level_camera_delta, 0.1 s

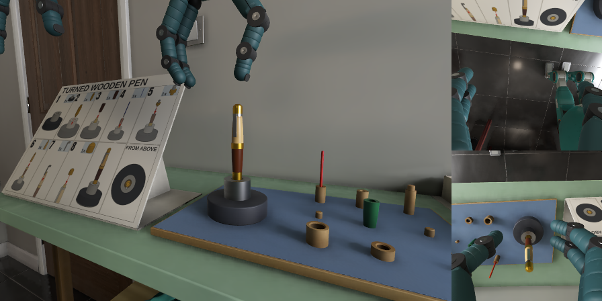R -18 -64 270, 0 100 0, -91 0 41, 60, tips 0 -39 146, 12 38 147, -12 38 147. L -267 -116 293, 0 100 0, 93 0 -37, 126, tips 0 75 145, 12 -74 147, -12 -74 147. Head 22 7. Camera 941, 0 12 99, 100 0 0

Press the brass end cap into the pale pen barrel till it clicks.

done
